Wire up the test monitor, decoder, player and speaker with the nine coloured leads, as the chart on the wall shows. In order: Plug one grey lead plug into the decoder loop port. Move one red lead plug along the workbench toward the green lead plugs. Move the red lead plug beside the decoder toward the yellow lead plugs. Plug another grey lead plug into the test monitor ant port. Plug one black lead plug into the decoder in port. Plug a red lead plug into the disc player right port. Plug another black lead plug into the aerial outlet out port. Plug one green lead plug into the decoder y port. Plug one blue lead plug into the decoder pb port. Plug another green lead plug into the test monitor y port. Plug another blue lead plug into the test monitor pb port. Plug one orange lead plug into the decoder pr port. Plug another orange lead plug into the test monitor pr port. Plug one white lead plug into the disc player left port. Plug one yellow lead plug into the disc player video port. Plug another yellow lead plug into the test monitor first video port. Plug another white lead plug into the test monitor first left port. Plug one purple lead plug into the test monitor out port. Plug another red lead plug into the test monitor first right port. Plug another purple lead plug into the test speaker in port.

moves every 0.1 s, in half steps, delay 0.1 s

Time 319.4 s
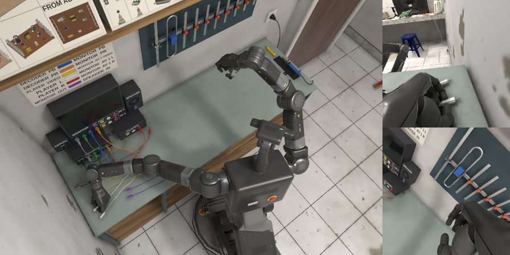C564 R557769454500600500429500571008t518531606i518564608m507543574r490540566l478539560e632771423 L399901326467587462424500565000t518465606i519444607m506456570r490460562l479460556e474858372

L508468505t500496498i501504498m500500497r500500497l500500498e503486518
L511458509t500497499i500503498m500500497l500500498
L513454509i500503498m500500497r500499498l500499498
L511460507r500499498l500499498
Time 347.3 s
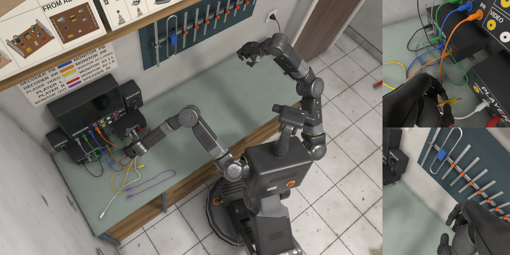C564 R583768472500600500429500571008t518531606i518564608m507543574r490540566l478539560e658771440 L443886414514577562581455537001t518465606i519444608m507455563r490457556l478458551e519797413

L491530547504472494500
L489530543504480496500
L488526531502488498500
L491516519
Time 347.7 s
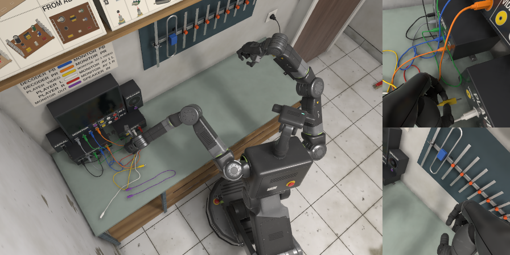C564 R583768472500600500429500571008t518531606i518564608m507543574r490540566l478539560e658771441 L440892422507575565572451549001t517465606i519444608m507455564r490457556l478458552e521803419

hold
hold
hold
L500496502500494498500
L496496504498490496500
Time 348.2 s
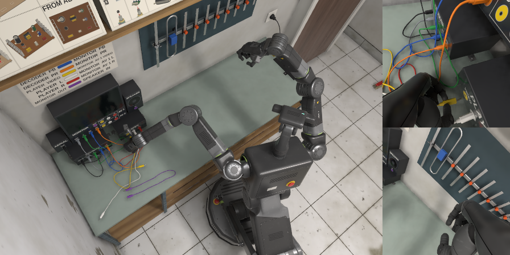C564 R583768471500600500429500571008t518531606i518564608m507543574r490540566l478539560e658771440 L439894424506575565571451550001t517465606i519444608m507455564r490457556l478458552e521806419

L496496506496488494500
L496494506496490494500
L496494506
L496496506
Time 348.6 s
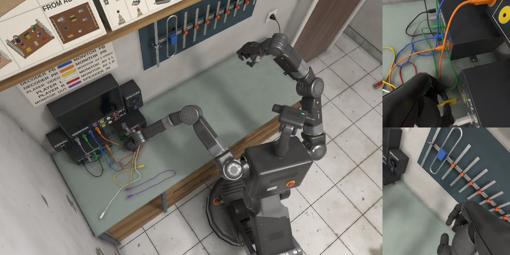C564 R583768472500600500429500571008t518531606i518564608m507543574r490540566l478539560e658771441 L438894425504577564565450557001t517465606i519444608m507455564r490457556l478458552e522809421

L496498506
L496498506
hold
hold
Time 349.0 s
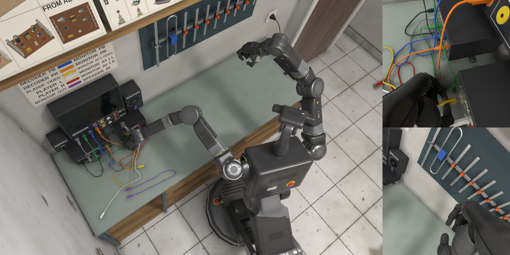C564 R583768471500600500429500571008t518531606i518564608m507543574r490540566l478539560e658771440 L437894426504577564565449557001t517465606i519444608m507455564r490457556l478458552e522810422

Lt501494498i501506497l501500500
hold
Lt501492497i501507496m500500499
L500496502t502487494i502512493m499500500r500500501
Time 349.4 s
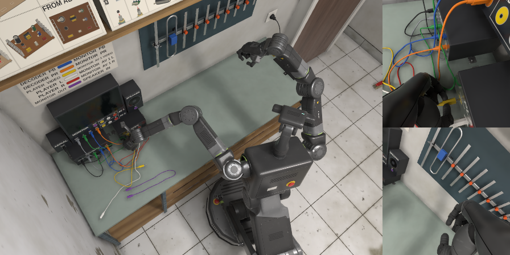C564 R583768471500600500429500571008t518531606i518564608m507543574r490540566l478539560e658771441 L437894426504577564565449557001t517465606i519444608m507455564r490457556l478458551e522810421

L498496506t503481489i504518488
L495496510t504479487i504520486
L493494519r499500499
L494494523m501500499e496508500
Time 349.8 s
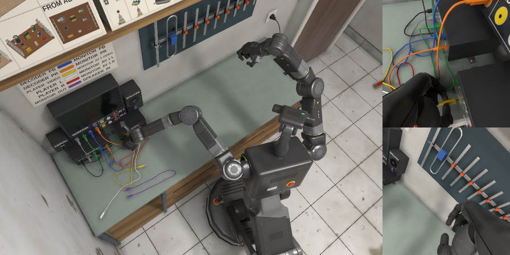C564 R583768471500600500429500571008t518531606i518564608m507543574r490540566l478539560e658771440 L437894427504577564565449557000t516464606i519444608m506455563r490457557l478458552e522810422

L494494523l500500499e498506500
L492494525e500508502
L492494527e502510504
L494494523e502510504
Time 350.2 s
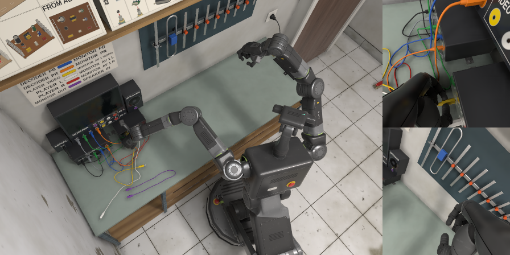C564 R583768471500600500429500571008t518531606i518564608m507543574r490540566l478539560e658771440 L436894429504577564565450557000t516464606i518444608m507455563r489457556l478458551e521811422

L496492522e500506502
L495492520e502504502
Le500502500
hold
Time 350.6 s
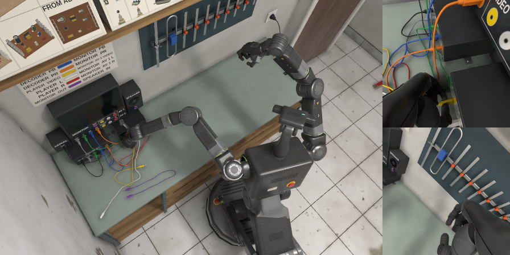C564 R583768471500600500429500571008t518531606i518564608m507543574r490540566l478539560e658771440 L435894429504577563564450558000t514464605i518443608m507455563r489457556l478458551e521812422

hold
L501494508502500500500
L502496498
L504496496
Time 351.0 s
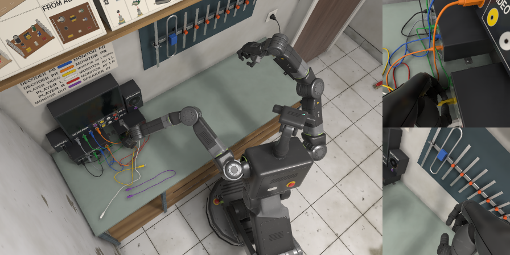C564 R583768471500600500429500571008t518531606i518564608m507543574r490540566l478539560e658771440 L435894429504577564564449558000t514464605i518443608m507455563r489457556l478458551e521812422

L504496498t506480488
Lt504486492i503514490m500501503r500501502l500501501
Lt503497499i501501496m499501506r500501504l501502505
Lt502507501i499492499m499501510r501503507l500501506
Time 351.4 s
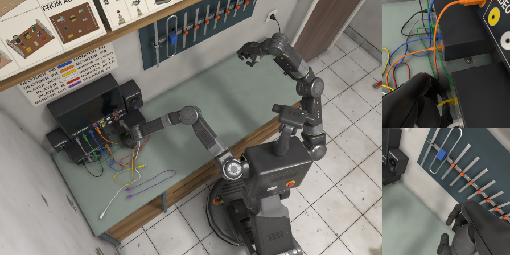C564 R583768472500600500429500571008t518531606i518564608m507543574r490540566l478539560e658771441 L436894429504577564564449557000t516464606i519443608m507456564r490458557l478459551e521811422

Lt502509502i499491500m500500509r500502507l501501507
Lt501510503i498491501m500500502r500501505
Lt500504500i499496501m500500502r500500502
Lt500500499i500499500r500500502
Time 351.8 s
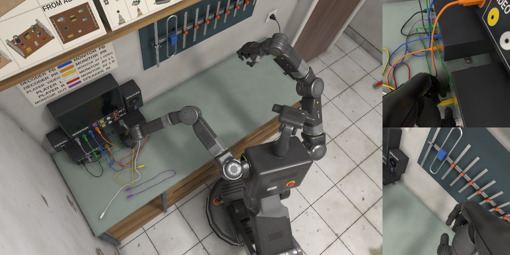C564 R583768472500600500429500571008t518531606i518564608m507543574r490540566l478539560e658771441 L436894429504577564564449557013t518473608i517434608m506456572r490460565l479461559e521811422

Li500501500
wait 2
L499482488
L498468476
L505456458
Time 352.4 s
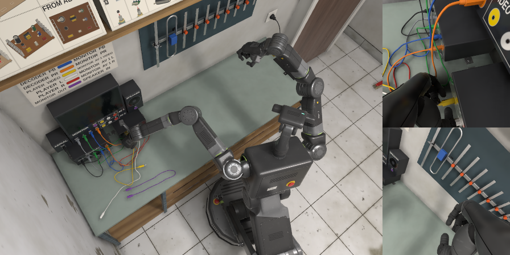C564 R583768472500600500429500571008t518531606i518564608m507543574r490540566l478539560e658771440 L435893429504577564564449557012t518472607i517434608m506457574r490460566l479461559e521811421

L520452440500502500500t500498500i500502500e505450484
L536442419498512502500t500498499i501502499r500500499e506432473
L545432406496526506500t500494497i501507497m500500498r500499498l500500498e505420462
L540424415493548511500t500500499i500501500m500499500r500499500l500501500e500422452
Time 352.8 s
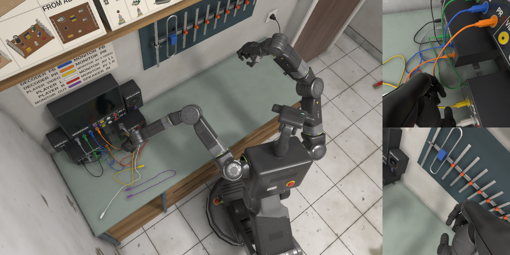C564 R583768472500600500429500571008t518531606i518564608m507543574r490540566l478539560e658771440 L439883416506577563567450555009t518470606i518436607m506457574r490460566l479461559e522797416

L527424434493564515500t500496499i500505499m500500499r500500499l500500499e492432444
L515426453493574519500t500502502i500498502m500500501r500500501l500500501e485442439
L509428459495576520500m500500501e483448435
L509432461497578520500t500502501e481454429
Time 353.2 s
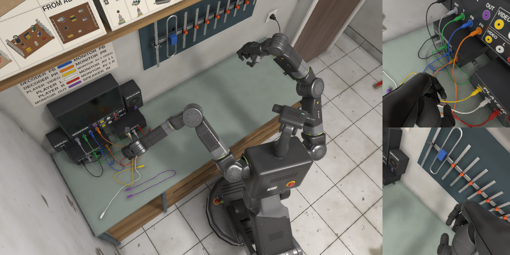C564 R583768471500600500429500571008t518531606i518564608m507543574r490540566l478539560e658771440 L444870404520581556586458529005t518468605i518439607m506457573r490460565l478461559e521787408

L509438461501576520500
L509454461505576520500e469484436
L507468463507576520500e462504449
L507488465509576517500e453526459
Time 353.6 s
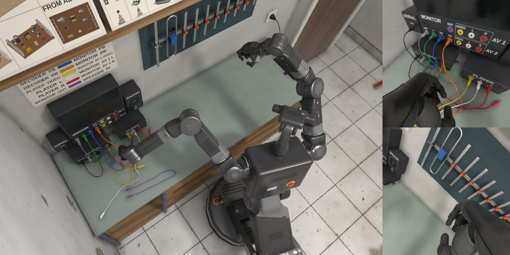C564 R583768472500600500429500571008t518531606i518564608m507543574r490540566l478539560e658771441 L446859396534584541594471481008t518470606i518437608m506456574r490460566l478461559e518779394

L508506467511576517500e447536456
L506534467515574515500e436556455
L506558467517574513500e432568447
L506586467517574511500
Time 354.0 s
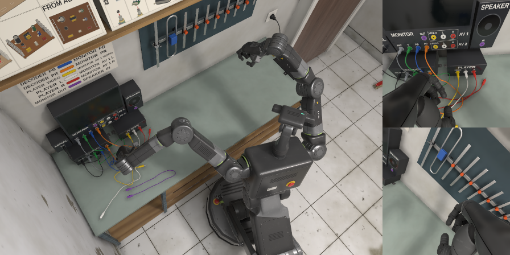C564 R583768472500600500429500571008t518531606i518564608m507543574r490540566l478539560e658771441 L448860389542586528575484436008t518470606i518437608m506456574r490460566l478461559e508785386

L506602471517570509500
L504608478515556507500
L505600484512540505500
L503580490508522503500e471568462
